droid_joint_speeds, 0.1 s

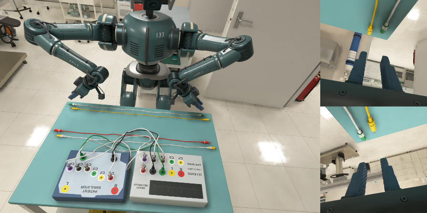R joints 111 48 -127 129 78 -112 -9, 335 -343 92, -2 -75 -67, 100 -5 3, 26. L joints 115 35 -131 128 87 -105 -3, 337 295 91, 1 74 -67, -100 -1 -2, 26. Torso joints 368. Base. Camera 981 55 708, -71 4 -71, -3 100 9

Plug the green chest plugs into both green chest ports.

[-0.37, -0.05, -0.22, -0.07, -0.33, 0.18, 0.07, 0.77, -0.40, -0.15, -0.18, -0.08, -0.30, 0.09, 0.32, 0.77, 0.001, 0.000, 0.000, 0.00]
